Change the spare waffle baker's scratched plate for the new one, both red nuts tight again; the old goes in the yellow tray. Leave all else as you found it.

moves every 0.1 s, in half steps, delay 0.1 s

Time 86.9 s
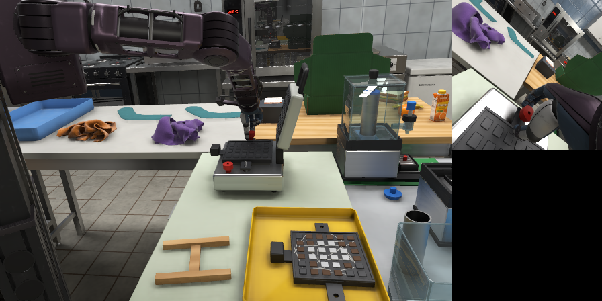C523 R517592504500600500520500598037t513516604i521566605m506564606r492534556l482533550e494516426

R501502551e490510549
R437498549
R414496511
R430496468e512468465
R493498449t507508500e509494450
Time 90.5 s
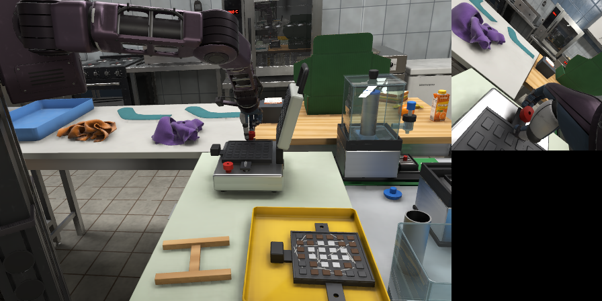C523 R516592504500600500519500598036t513517604i521566605m506564606r492534556l482533550e494516428

R472500555
R422498536
R420498492e511458491
R449496458t510505501
R522498450t506505500e507510448
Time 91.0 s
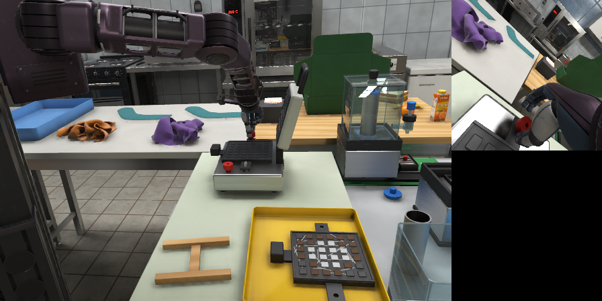C523 R509593509500600500520500598036t510514604i520562605m505562605r492534556l482533550e494512430

R573498465t502501500e499536465
R576502507e489546506
R540504540t499500500e486534544
R472500555e492496549
R422498539e501458533
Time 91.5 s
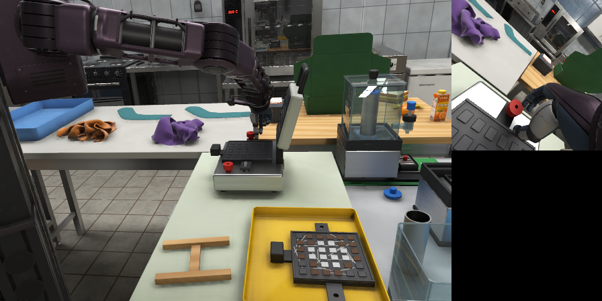C523 R520593508499600500520500598034t513516604i520562605m505562605r492534556l482533550e493518432

R420496492e511452491
R449498458t510506501e511476454
R522498447e507506446
R573502465t501502500e499532470
R576502507
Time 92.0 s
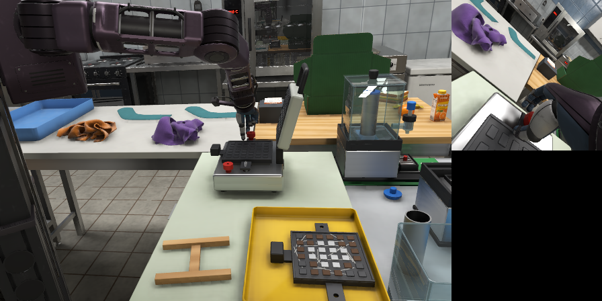C523 R514593504500600500519500598037t513516605i521565605m506566606r492534556l482533550e494514427

R541502541t499500500
R473500553
R423498537
R420496492e510462488
R447496457t511504500e513476461
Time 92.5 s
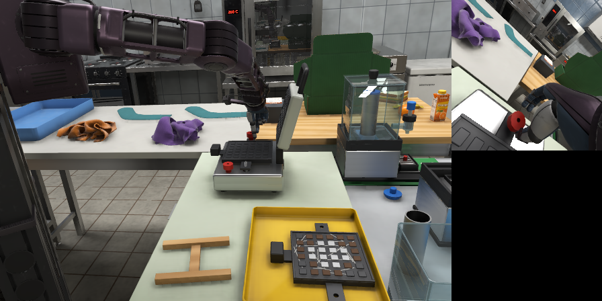C523 R513593510500600499520501598040t501510604i520562605m505562605r492534556l482533550e494513432

R517498449t509506500e508498454
R571500466t502502500
R577502508
R547502538500498500500
R495502533500486500500
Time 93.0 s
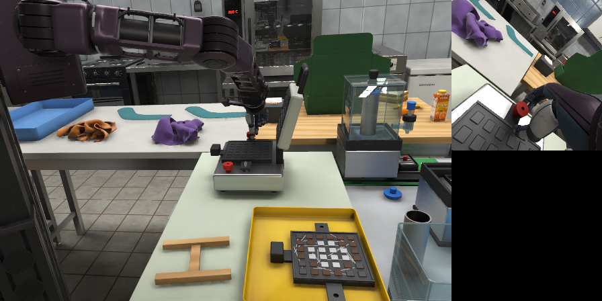C523 R519593505500600500519500598034t513517605i520563605m505563605r492534556l482533550e493518430

R461500506500476500500
R457498489500478500500
R475498489
R491500498500496500500
R497500500
